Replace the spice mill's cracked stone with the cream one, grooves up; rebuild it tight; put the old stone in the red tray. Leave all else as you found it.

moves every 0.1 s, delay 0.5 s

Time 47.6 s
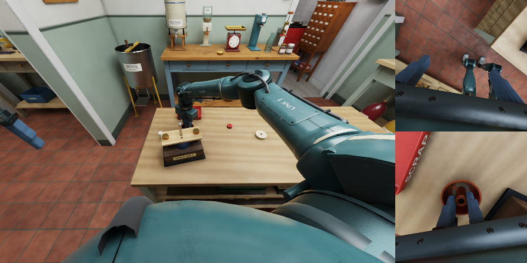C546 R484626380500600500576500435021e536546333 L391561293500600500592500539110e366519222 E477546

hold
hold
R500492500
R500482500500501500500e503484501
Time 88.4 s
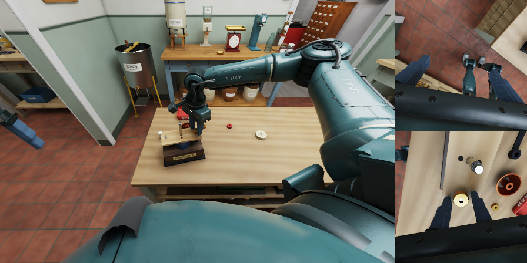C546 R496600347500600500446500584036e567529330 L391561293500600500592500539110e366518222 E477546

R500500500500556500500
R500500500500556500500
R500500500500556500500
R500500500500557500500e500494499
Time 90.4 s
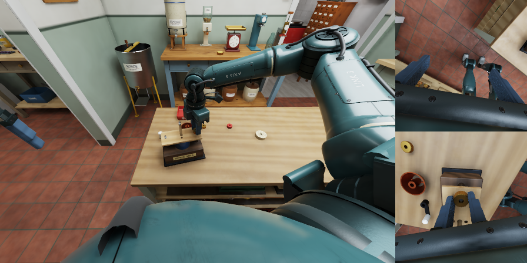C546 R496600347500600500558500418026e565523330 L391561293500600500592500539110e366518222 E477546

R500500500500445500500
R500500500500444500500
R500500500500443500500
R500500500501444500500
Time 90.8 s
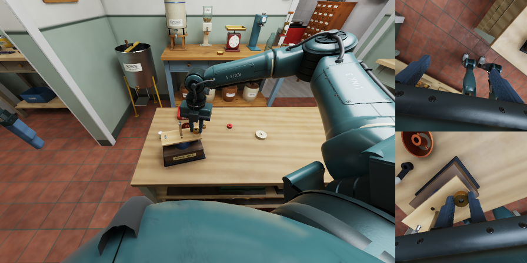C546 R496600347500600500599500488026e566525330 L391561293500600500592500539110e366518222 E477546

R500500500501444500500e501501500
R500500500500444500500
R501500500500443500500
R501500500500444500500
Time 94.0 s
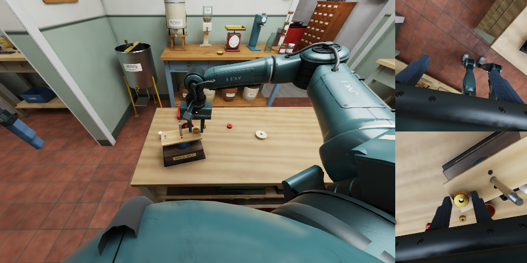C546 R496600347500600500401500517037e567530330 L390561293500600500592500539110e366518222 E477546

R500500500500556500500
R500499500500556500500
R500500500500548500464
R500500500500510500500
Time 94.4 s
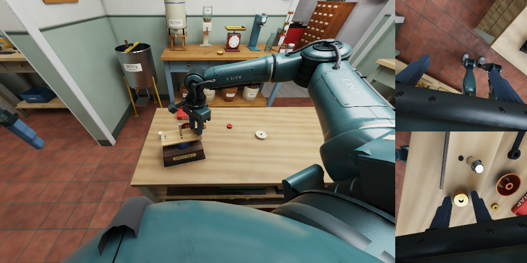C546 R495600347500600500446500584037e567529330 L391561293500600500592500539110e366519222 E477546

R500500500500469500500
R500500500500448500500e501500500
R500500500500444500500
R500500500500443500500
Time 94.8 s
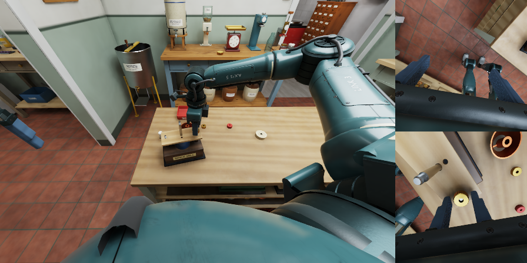C546 R496599347500600500526500597037e567527330 L391561293500600500592500539110e366518222 E477546

R500500500500443500500
R500500500501444500500
R500500500500444500500e500500500
R500500500500444500500
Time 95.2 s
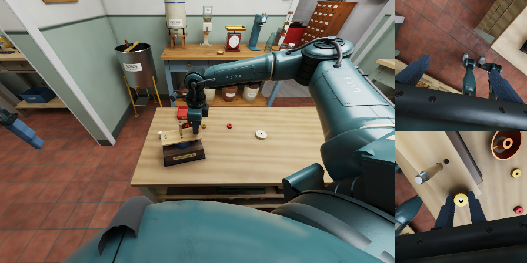C546 R496599347500600500502500600026e567527330 L391561293500600500592500539110e366518222 E477546

R500500500500444500500
R500500500500443500500
R500500500500444500500e501501500
R500500500500444500500
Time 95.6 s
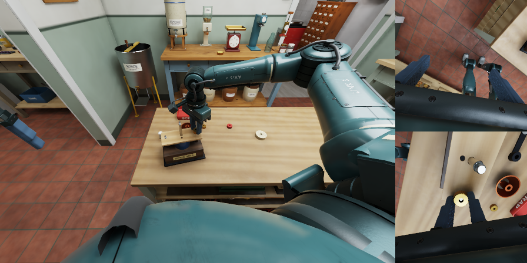C546 R496599347500600500427500568025e567529330 L391561293500600500592500539110e366519222 E477546

R500500500500444500500
R500500500500444500500
R500500500500448500500e500500500
R500498500500467500500
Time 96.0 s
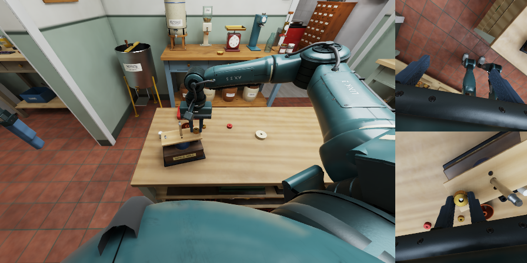C546 R496599347500600500400500492025e567530330 L391561293500600500592500539110e366518222 E477546

R500496500500488500500
hold
hold
hold
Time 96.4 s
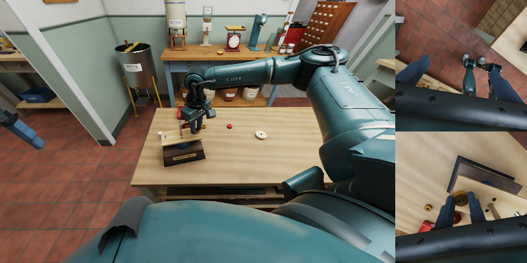C546 R496599347500600500439500421025e567531330 L391561293500600500592500539110e366519222 E477546

R500494500
R501489501500502500500
R506486508500515500500
R512488518500530500500
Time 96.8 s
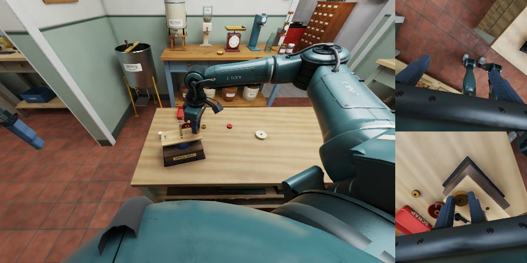C546 R496598347500600500464500407025e567531330 L390561293500600500592500539110e366519222 E477546

R520498529500539500500
R526511537500542500500e511504497
R529520540500540500500e508506498
R529523541501539500500
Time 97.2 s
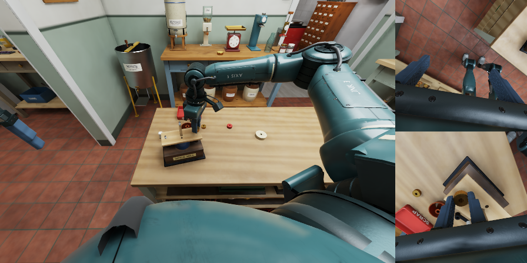C546 R496597347500600500464500407025e568530330 L391561293500600500592500539110e366519222 E477546

R527524539501537500500
R527526539500537500500
R525530536500538500500
R522535532501540500500
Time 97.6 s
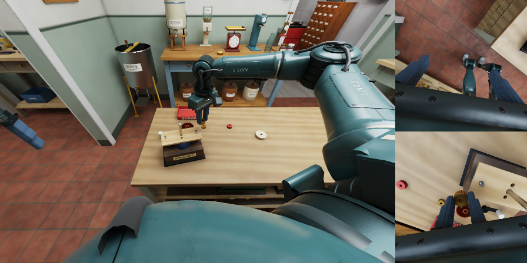C546 R504595358500600499422500438025e572530329 L391561293500600500592500539110e366519222 E477546

R517541525501541500500
R513545518500540500500
R507539510500531500500
R503530504501521500500
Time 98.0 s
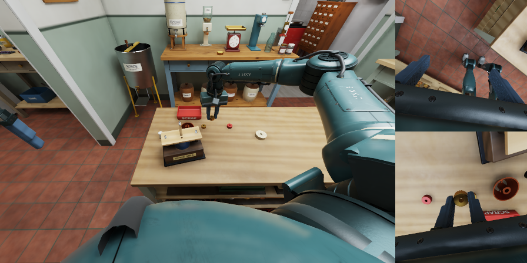C546 R516606375500600499400500490025e573535329 L390561293500600500592500539110e366518222 E477546

R500518501501511500500
R500511500
hold
hold
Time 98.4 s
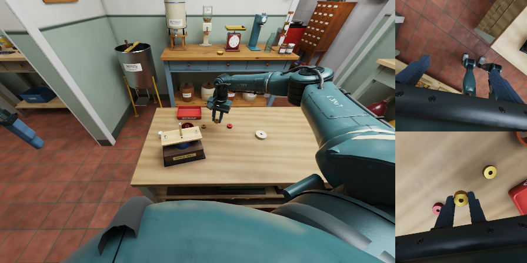C546 R524622386500600499413500548025e568544330 L391561293500600500592500539110e366518222 E477546

hold
R499502499500500500513
hold
hold
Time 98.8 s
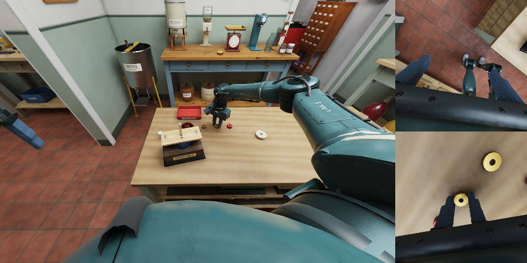C546 R525632387500600500424500565025e565549331 L391561293500600500592500539110e366518222 E477546

hold
hold
hold
R500491501
R499480499500501500500
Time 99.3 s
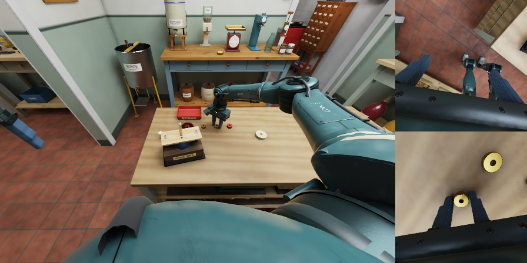C546 R525632387500600500424500566036e565549331 L391561293500600500592500539110e366518222 E477546

R495467494500506500500e508478500
R490458488500511500540
R483457480500513500540
R477462472499513500540
R472468468499512500539
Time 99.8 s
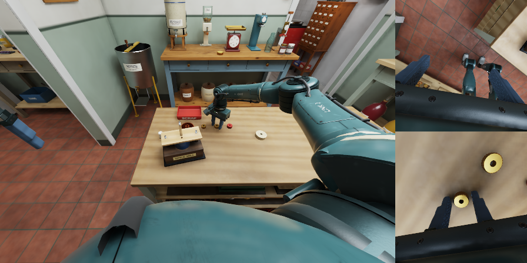C546 R525631387500600500424500565038e566548331 L391561293500600500592500539110e366518222 E477546

R471472466499512500500
R470473464499512500500
R469474463499512500500
R469475464500512500500
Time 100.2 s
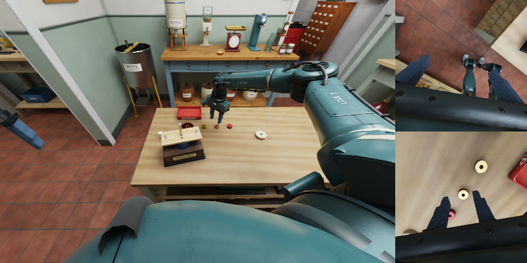C546 R521615382500600501434499575047e570538330 L391561293500600500592500539110e366519222 E477546

R469475464500512500500e486482501
R470479464499513500500
R471484466499513500500
R478495475499511500500
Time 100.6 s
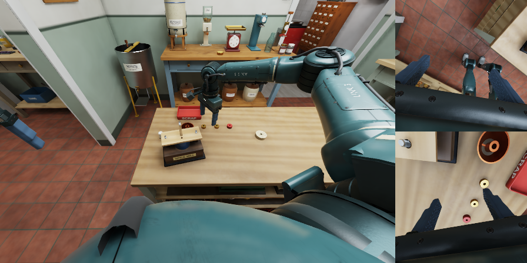C546 R508602368500600500448500586083e570531329 L390561293500600500592500539110e366519222 E477546

R487505485500509500500
R495507494
hold
hold
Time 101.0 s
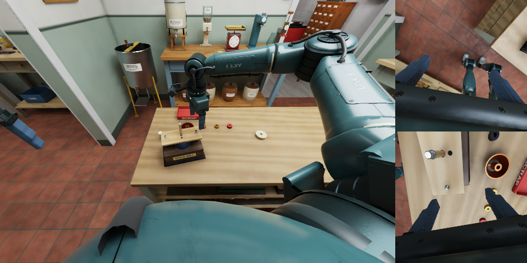C546 R496592354500600501462499593086e565524330 L391561293500600500592500539110e366518222 E477546

hold
R501511500
R501521500
R501526501
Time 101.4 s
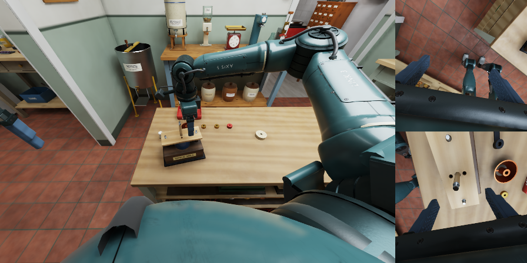C546 R488591345500600501477500597086e560523331 L391561293500600500592500539110e366518222 E477546

R500524501
R500515500
R500507500
hold
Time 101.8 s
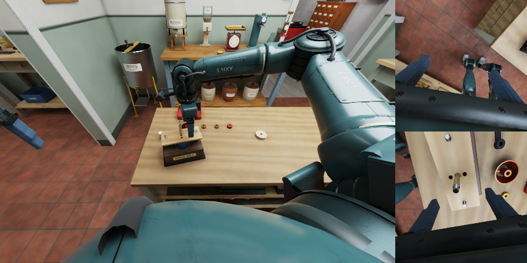C546 R488594345500600500477500597086e560524331 L391561293500600500592500539110e366518222 E477546

hold
R500499500500500500475
hold
hold
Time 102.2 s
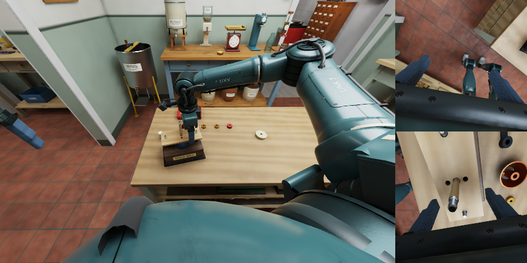C546 R488603345500600500477500597086e559529332 L391561293500600500592500539110e366518222 E477546

hold
hold
hold
hold
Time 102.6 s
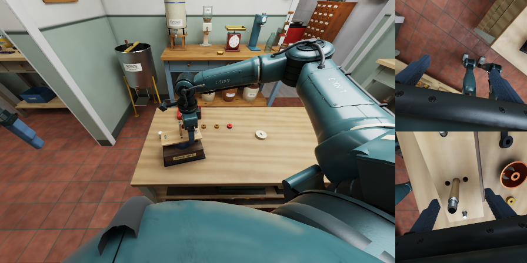C546 R488603345500600500477500597079e559529332 L391561293500600500592500539110e366518222 E477546

hold
R500494500
R500486500
R500473500
R500463500e503481496
R499456500e503478495
R501457500e504481495
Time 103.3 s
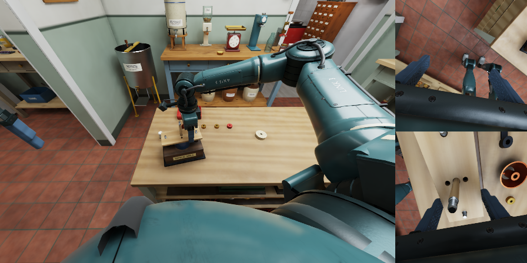C546 R488603345500600500477500597071e559529332 L391561293500600500592500539110e366518222 E477546

R510459500500494500500e512483493
R522466501500488500500
R535483501499486500500
R546501501499486500500
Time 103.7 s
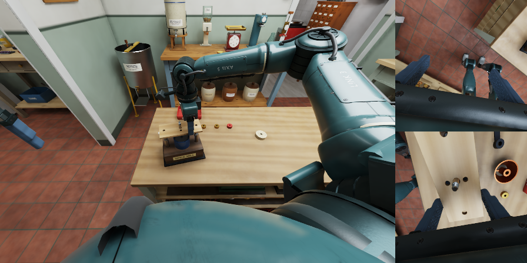C546 R488590345500600500477500597071e560524331 L391561293500600500592500539110e366518222 E477546

R550514501500487500500
R550519501500489500500
R549522501500489499500
R548523501500489499500
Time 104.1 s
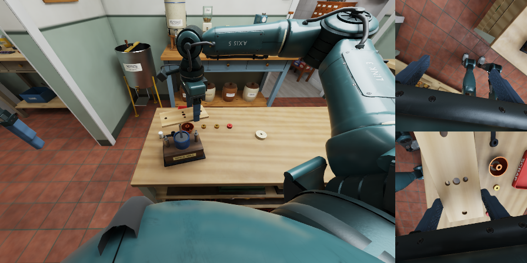C546 R495574345500600501466499594071e566517328 L391561293500600500592500539110e366519222 E477546

R546526501500488500500e534514477
R542532500500488500500e529516478
R533538501500488500500e521517483
R525545501500487500500e514515488
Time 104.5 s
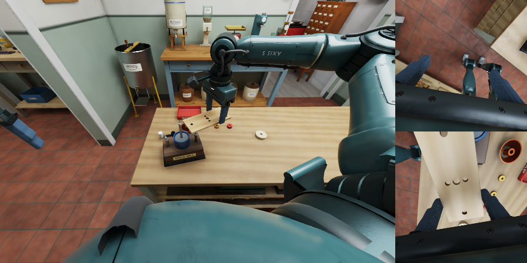C546 R516580345499600500449500586071e584522322 L390561293500600500592500539110e366519222 E477546

R515549501500488500500
R508551500500488500500
R503552500500489500500
R500551500500490500500
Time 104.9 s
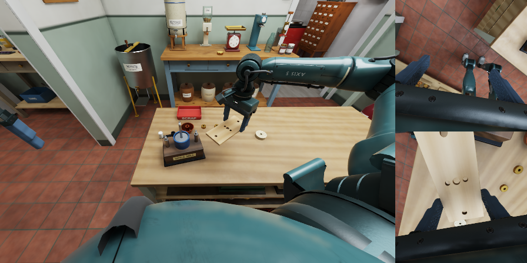C546 R533590345500600500436500577071e599530312 L390561293500600500592500539110e366519222 E477546

R499542499501491500500
R499530499501493500500
R500519500
R500512500
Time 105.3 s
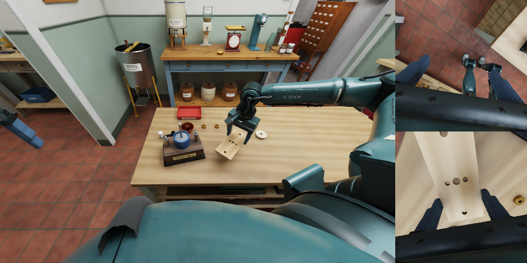C546 R541614346500600499422500562071e603536310 L391561293500600500592500539110e366518222 E477546

hold
hold
R500500500
hold
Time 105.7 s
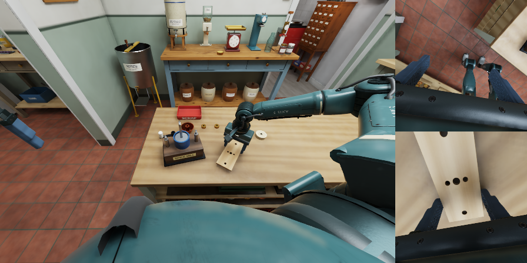C546 R540630345500600500415500553071e599540313 L391561293500600500592500539110e366518222 E477546

R500500500500500500515
hold
hold
hold
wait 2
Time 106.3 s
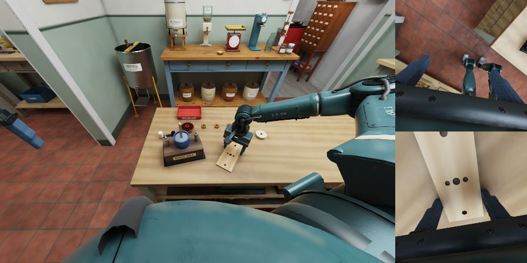C546 R540632346500600500415500553071e598541314 L391561293500600500592500539110e366518222 E477546

R499491500499504501500
R497481499498510502500
R490468496495525505500e507491495
R479460494492539508494e506489494
R467460491492546511500e502490497
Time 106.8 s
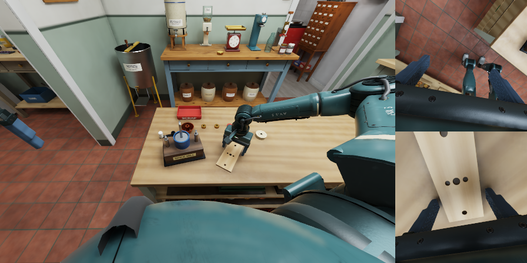C546 R540632345500600500415500553086e598541314 L391561293500600500592500539110e366518222 E477546

R457463490493549513500
R452469489495547513500
R451474490497545513500
R454477491500541512500
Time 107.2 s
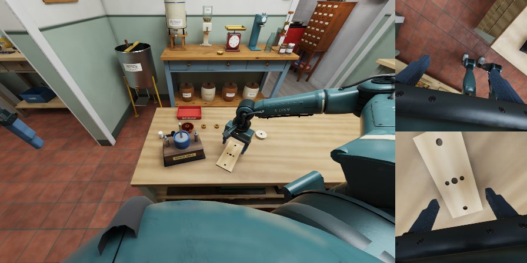C546 R538625345496600497427499568086e600540312 L391561293500600500592500539110e366518222 E477546

R458478492501538511500
R459479493503537510500
R461481494504536509500e475504520
R463482494505536509500
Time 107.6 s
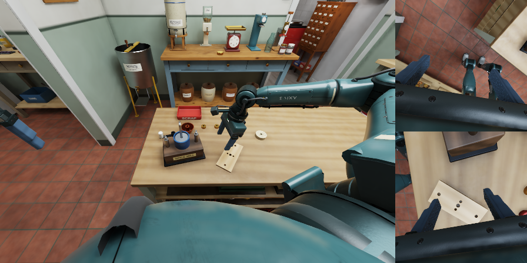C546 R521609341475597498487499599080e601537312 L390561293500600500592500539110e366519222 E477546

R465485495506537508500
R467488496508538507500
R471492496509538507500
R481500498508532505500
